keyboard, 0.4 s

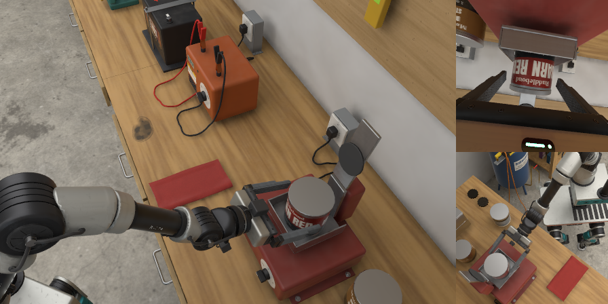R 179 850 482, 85 35 39, -42 0 91, 128. Camera 1064, 0 79 61, 100 0 0

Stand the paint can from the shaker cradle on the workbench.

> d33 f13 w15
